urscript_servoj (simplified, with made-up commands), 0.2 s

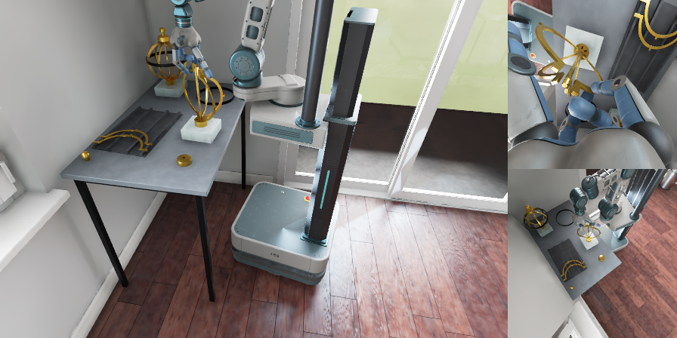R joints -35 26 -21 129 1 71 32, 425 129 1023, 3 0 -100, 92 -40 2, 84, tips 0 -126 136, 10 0 155, 0 -23 99, -9 0 155. Torso joints 568. Base. Camera -201 1130 1457, 26 -74 -62, -94 -34 2
servoj([-0.6093, 0.4549, -0.3631, 2.2454, 0.0123, 1.2323, 0.5557])
rq_move(122)
set_thumb([0.000, -0.126, 0.136])
set_index([0.010, 0.000, 0.155])
set_middle([0.000, -0.023, 0.099])
set_ring([-0.009, 0.000, 0.155])
set_torso([0.568])
set_base([0.000, 0.000, 0.0000])

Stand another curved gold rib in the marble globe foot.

servoj([-0.6097, 0.4553, -0.3563, 2.2687, 0.0114, 1.2018, 0.5569])
set_index([-0.002, 0.000, 0.148])
set_ring([0.002, 0.000, 0.148])
set_base([0.000, 0.000, -0.0001])
